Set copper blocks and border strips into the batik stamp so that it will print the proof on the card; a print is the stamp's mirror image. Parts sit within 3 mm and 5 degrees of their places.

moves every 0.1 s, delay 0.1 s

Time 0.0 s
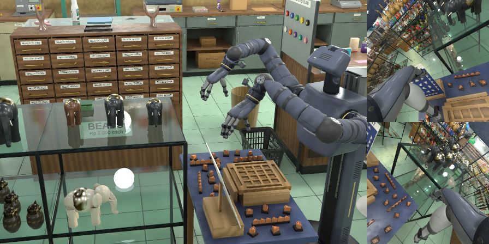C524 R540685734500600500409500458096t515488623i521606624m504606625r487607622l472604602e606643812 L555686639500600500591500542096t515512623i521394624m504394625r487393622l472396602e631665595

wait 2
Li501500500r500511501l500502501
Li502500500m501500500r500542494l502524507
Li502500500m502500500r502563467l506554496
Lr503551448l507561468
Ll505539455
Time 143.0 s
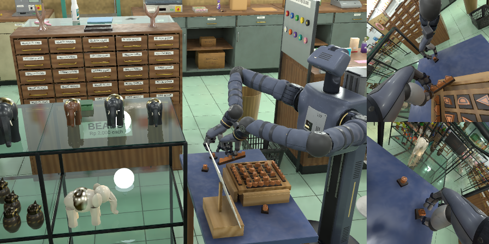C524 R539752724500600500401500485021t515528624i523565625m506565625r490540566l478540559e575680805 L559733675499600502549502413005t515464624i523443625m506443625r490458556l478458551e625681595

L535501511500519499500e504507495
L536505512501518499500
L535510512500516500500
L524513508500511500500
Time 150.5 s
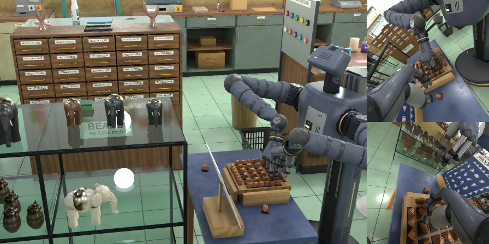C524 R598737647501600495463496407016t514531624i524564625m506562625r490541562l479540555e561665737 L599714607500600500526500403019t515470624i523436625m506436625r490460566l478461559e676683569

R476480543501500500500r500500502l500500502
R474482546r500500502e503490561
R474483546502500500500r500500502e507491563
R475484545l500500502e511496563
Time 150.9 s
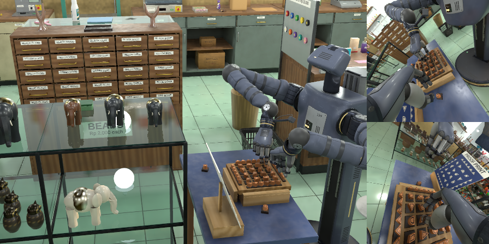C524 R588729666500600496463496407017t514531624i524563626m506563625r490541565l478540558e562661764 L598714607500600500526500403019t515470624i523436625m506436625r490460566l478461559e676683569

R474484546502500500500r500499501e516500563
R474484546
R474484546502500501500l501499501
R474484546
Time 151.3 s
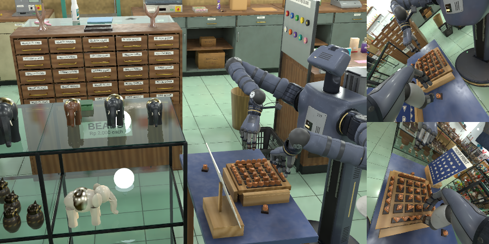C524 R577722686500600498463498407017t514531624i524563626m506563625r490540566l478540559e570664791 L599714607500600500526500403019t515470624i523436625m506436625r490460566l478461559e676683569

R475484544502500500500
R476485541
R482489531
R489493519
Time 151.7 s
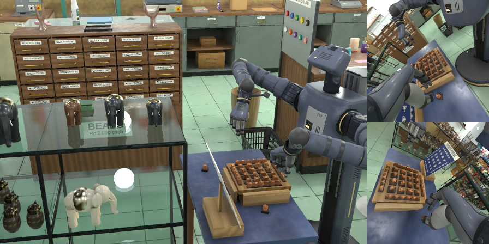C524 R567715704500600499463499407017t514531624i524563626m506563625r490540566l479539560e580672808 L599714607500600500526500403019t515470624i523436625m506436625r490460566l478461559e676683569

R494497508
R498499502
hold
hold
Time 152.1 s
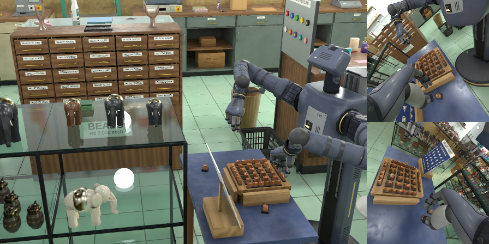C524 R565714708500600500463500407017t514531624i524563626m506563625r490540566l479539560e581673810 L599714607500600500526500403019t515470624i523436625m506436625r490460566l478461559e676683569

hold
hold
hold
hold
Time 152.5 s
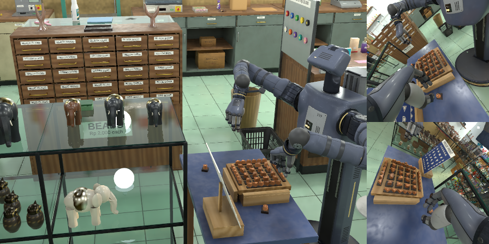C524 R565714708500600500463500407017t514531624i524563626m506563625r490540566l479539560e581673810 L599714607500600500526500403019t515470624i523436625m506436625r490460566l478461559e676683569

hold
hold
hold
hold
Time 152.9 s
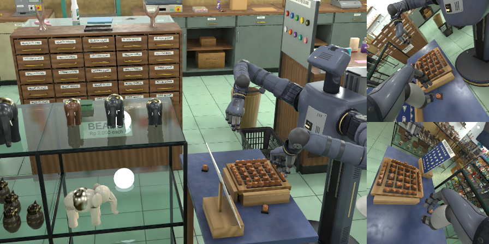C524 R565714708500600500463500407017t514531624i524563626m506563625r490540566l479539560e581673810 L599714607500600500526500403019t515470624i523436625m506436625r490460566l478461559e676683569

done
